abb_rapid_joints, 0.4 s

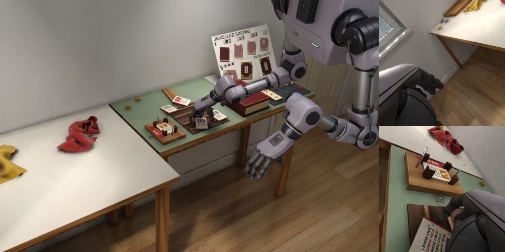R joints -24 1 102 -19 -45 34, 331 -318 24, 0 0 -100, 91 -40 0, 43, tips 15 7 120, 24 86 121, 5 43 74, -11 40 66, -27 38 60. L joints -14 9 138 5 -87 6, 370 290 237, 0 0 -100, -100 0 0, 96, tips 15 12 123, 26 -105 124, 5 -106 125, -16 -106 122, -40 -102 103. Torso joints 677. Base. Camera 972 1117 1039, -31 -77 -55, -94 35 4
T_ROB_R: MoveAbsJ [-23.7,1.5,101.7,-18.6,-45.4,34.1], vmax, fine, tool0;
T_ROB_R: g_MoveTo 42.8;
T_ROB_R: Set_thumb [15.3,6.7,119.6];
T_ROB_R: Set_index [24.2,85.7,121.0];
T_ROB_R: Set_middle [5.0,43.3,73.9];
T_ROB_R: Set_ring [-11.3,40.4,66.1];
T_ROB_R: Set_little [-27.1,37.8,59.6];
T_ROB_L: MoveAbsJ [-13.9,8.6,138.0,5.4,-86.7,6.4], vmax, fine, tool0;
T_ROB_L: g_MoveTo 96.0;
T_ROB_L: Set_thumb [15.0,12.0,123.1];
T_ROB_L: Set_index [25.9,-105.4,124.4];
T_ROB_L: Set_middle [5.0,-106.2,125.3];
T_ROB_L: Set_ring [-16.1,-106.3,121.7];
T_ROB_L: Set_little [-39.7,-102.0,103.2];
Set_torso [677.2];
Set_base [0.0,0.0,0.0];

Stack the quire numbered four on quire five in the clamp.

T_ROB_R: MoveAbsJ [-23.3,1.3,99.8,-19.4,-44.2,34.7], vmax, fine, tool0;
T_ROB_R: g_MoveTo 42.5;
T_ROB_R: Set_thumb [15.4,6.6,119.6];
T_ROB_R: Set_index [23.8,85.3,120.8];
T_ROB_R: Set_middle [5.0,43.3,74.0];
T_ROB_R: Set_ring [-11.4,40.5,65.7];
T_ROB_R: Set_little [-27.1,37.8,59.7];
T_ROB_L: MoveAbsJ [-13.9,8.7,138.0,5.5,-86.7,6.4], vmax, fine, tool0;
T_ROB_L: Set_thumb [15.0,11.9,123.1];
